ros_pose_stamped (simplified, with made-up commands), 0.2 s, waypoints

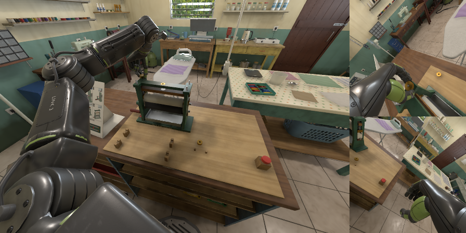R 352 -328 343, 0 0 -100, 97 26 0, 34, tips 15 22 125, 21 72 125, 4 71 125, -12 72 121, -27 74 109. L 525 490 280, 1 0 -100, -14 -99 0, 23, tips 15 -29 125, 23 -67 125, 7 -67 126, -10 -40 66, -22 -39 59. Base. Head 30 42. Camera 95 42 527, 64 37 -67, 50 -86 0
right_pose: {position: {x: 0.3520, y: -0.3281, z: 0.3428}, orientation: {x: -0.608, y: -0.794, z: 0.002, w: 0.000}}
right_gripper: {position: 0.0341}
right_thumb: {thumb_x: 0.0150, thumb_y: 0.0222, thumb_z: 0.1246}
right_index: {index_x: 0.0213, index_y: 0.0716, index_z: 0.1253}
right_middle: {middle_x: 0.0040, middle_y: 0.0711, middle_z: 0.1249}
right_ring: {ring_x: -0.0122, ring_y: 0.0720, ring_z: 0.1214}
right_little: {little_x: -0.0274, little_y: 0.0742, little_z: 0.1087}
left_pose: {position: {x: 0.5254, y: 0.4896, z: 0.2805}, orientation: {x: -0.998, y: 0.070, z: -0.003, w: 0.000}}
left_gripper: {position: 0.0232}
left_thumb: {thumb_x: 0.0151, thumb_y: -0.0288, thumb_z: 0.1248}
left_index: {index_x: 0.0234, index_y: -0.0665, index_z: 0.1252}
left_middle: {middle_x: 0.0068, middle_y: -0.0674, middle_z: 0.1261}
left_ring: {ring_x: -0.0098, ring_y: -0.0402, ring_z: 0.0657}
left_little: {little_x: -0.0216, little_y: -0.0385, little_z: 0.0593}
base: {forward: 0.0000, left: 0.0000, turn_left: 0.000}
head: {pan: 0.529, tilt: 0.733}

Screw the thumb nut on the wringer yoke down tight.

right_pose: {position: {x: 0.3514, y: -0.3282, z: 0.3432}, orientation: {x: -0.607, y: -0.794, z: 0.002, w: -0.003}}
right_gripper: {position: 0.0338}
right_thumb: {thumb_x: 0.0151, thumb_y: 0.0222, thumb_z: 0.1246}
right_middle: {middle_x: 0.0041, middle_y: 0.0712, middle_z: 0.1249}
right_little: {little_x: -0.0275, little_y: 0.0743, little_z: 0.1087}
left_pose: {position: {x: 0.5237, y: 0.4886, z: 0.2805}, orientation: {x: -0.961, y: 0.276, z: 0.000, w: -0.001}}
left_gripper: {position: 0.0042}
left_thumb: {thumb_x: 0.0170, thumb_y: -0.0477, thumb_z: 0.1180}
left_index: {index_x: 0.0227, index_y: -0.0579, index_z: 0.1230}
left_middle: {middle_x: 0.0055, middle_y: -0.0556, middle_z: 0.1211}
left_ring: {ring_x: -0.0098, ring_y: -0.0402, ring_z: 0.0632}
left_little: {little_x: -0.0206, little_y: -0.0395, little_z: 0.0573}
base: {forward: 0.0001, left: -0.0004, turn_left: 0.000}
head: {pan: 0.531, tilt: 0.733}
